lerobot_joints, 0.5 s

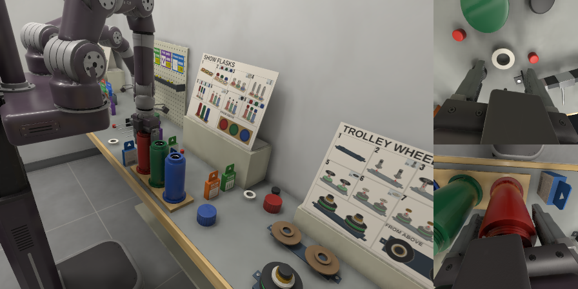R joints -27 23 52 105 -28 0 -140, 289 -74 135, -1 0 -100, -24 97 0, 84. L joints 29 71 22 49 0 38 -60, 501 429 72, 0 0 -100, -52 -85 0, 68. Torso joints 855. Base. Camera -95 -855 598, 63 63 -46, 74 -66 10
{"right_j1.pos": -26.6, "right_j2.pos": 23.4, "right_j3.pos": 52.0, "right_j4.pos": 105.4, "right_j5.pos": -27.6, "right_j6.pos": -0.1, "right_j7.pos": -139.8, "right_grip.pos": 90, "left_j1.pos": 28.5, "left_j2.pos": 70.7, "left_j3.pos": 22.1, "left_j4.pos": 49.1, "left_j5.pos": 0.1, "left_j6.pos": 38.3, "left_j7.pos": -60.0, "left_grip.pos": 72, "t1.pos": 854.6, "forward.pos": 0.0, "left.pos": 0.0, "turn_left.pos": 0.0}

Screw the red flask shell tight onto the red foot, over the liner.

{"right_j1.pos": -26.5, "right_j2.pos": 24.9, "right_j3.pos": 50.0, "right_j4.pos": 106.6, "right_j5.pos": -19.5, "right_j6.pos": -0.8, "right_j7.pos": -130.4, "right_grip.pos": 61, "left_j1.pos": 28.5, "left_j2.pos": 70.6, "left_j3.pos": 22.1, "left_j4.pos": 49.1, "left_j5.pos": 0.1, "left_j6.pos": 38.2, "left_j7.pos": -60.0, "left_grip.pos": 72, "t1.pos": 854.6, "forward.pos": 0.0, "left.pos": 0.0, "turn_left.pos": 0.0}
